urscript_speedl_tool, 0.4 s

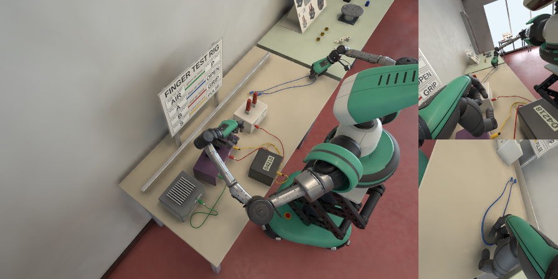R 618 1182 1190, -1 97 24, -94 7 -34, 15, tips 17 25 108, 17 68 108, 7 43 73, -10 40 65, -21 39 59. L 94 943 611, 50 86 10, -43 35 -83, 11, tips 17 -28 106, 17 -66 108, 7 -44 74, -10 -40 66, -21 -39 60. Base. Camera 1185, -4 85 53, 100 5 0

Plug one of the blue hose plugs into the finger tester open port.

speedl(in_tool([-0.003, -0.001, -0.012, 0.00, 0.00, 0.00]), a=5) # right
rq_move(213) # right
set_thumb([0.001, 0.002, -0.003]) # right
set_index([0.002, -0.003, 0.001]) # right
set_middle([0.000, 0.000, 0.000]) # right
set_ring([0.000, 0.000, 0.000]) # right
set_little([0.000, 0.000, 0.000]) # right
speedl(in_tool([0.000, 0.000, 0.000, 0.00, 0.00, 0.00]), a=5) # left
rq_move(225) # left
set_thumb([0.000, 0.000, 0.000]) # left
set_index([0.000, 0.000, 0.000]) # left
set_middle([0.000, 0.000, 0.000]) # left
set_ring([0.000, 0.000, 0.000]) # left
set_little([0.000, 0.000, 0.000]) # left
set_base([0.000, 0.000, 0.000])
